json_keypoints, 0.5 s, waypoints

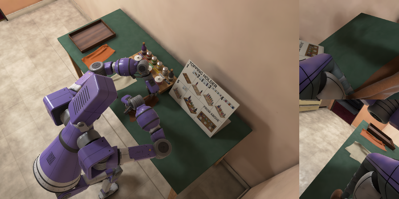R 405 57 72, 1 1 -100, 0 100 1, 0, tips 15 27 124, 19 40 122, 6 45 63, -10 44 55. L 590 32 68, 0 -1 -100, 0 100 -1, 1, tips 15 -27 124, 18 -41 122, 6 -45 63, -10 -43 56. Base. Camera 80 -618 1367, 31 42 -85, 79 -62 -1
{"right": {"points": [404.3, 55.1, 192.0, 405.5, 46.4, 71.9, 405.5, 66.8, 72.1], "thumb": [14.8, 27.2, 123.6], "index": [18.5, 40.4, 121.7], "middle": [6.3, 44.9, 62.6], "ring": [-10.0, 43.6, 55.4]}, "left": {"points": [590.2, 33.0, 188.4, 590.5, 42.2, 68.3, 590.5, 21.0, 68.5], "thumb": [15.0, -26.9, 124.0], "index": [18.4, -41.3, 121.9], "middle": [6.3, -44.9, 63.0], "ring": [-10.2, -42.9, 55.8]}, "base": [0.0, 0.0, 0.000]}

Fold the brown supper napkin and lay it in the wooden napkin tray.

{"right": {"points": [403.7, 9.4, 236.4, 404.7, 0.6, 116.3, 404.6, 20.6, 116.5], "thumb": [15.5, 33.6, 122.6], "index": [19.1, 37.1, 119.9], "middle": [6.3, 44.6, 62.7], "ring": [-10.0, 43.7, 55.4]}, "left": {"points": [589.2, -11.9, 231.1, 589.8, -3.6, 111.0, 589.8, -23.6, 111.2], "thumb": [16.2, -33.6, 122.6], "index": [19.5, -37.9, 120.6], "middle": [6.3, -45.0, 63.0], "ring": [-10.1, -43.0, 55.7]}}
